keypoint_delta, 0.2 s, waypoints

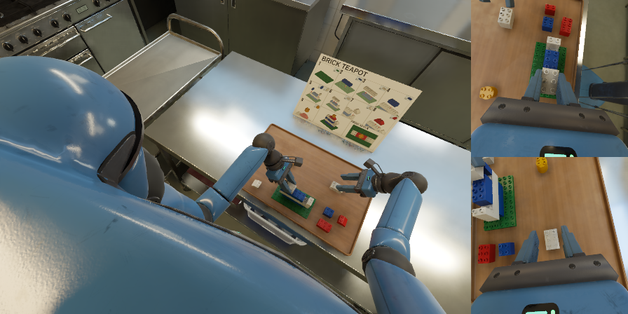R 429 782 327, -53 78 34, 54 0 84, 46. L 208 756 303, 51 79 -35, -56 0 -83, 31. Base. Camera 1696, 0 87 49, 100 0 0

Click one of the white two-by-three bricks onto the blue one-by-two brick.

R500500500 L500502500516501526482501475 B500500500
